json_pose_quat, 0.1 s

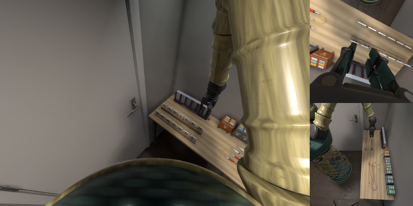R 628 -312 1060, -1 0 -100, 54 84 0, 34. Base. Head 2 48. Camera 129 2 1691, 67 2 -74, 3 -100 0
{"arm": {"position": [0.628, -0.312, 1.060], "rotation": [0.003, -0.279, -0.960, -0.001], "gripper": 0.034}, "base": [0.000, 0.000, 0.000], "head": [0.035, 0.839]}

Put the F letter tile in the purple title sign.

{"arm": {"position": [0.633, -0.311, 1.042], "rotation": [-0.001, -0.360, -0.933, -0.003]}}
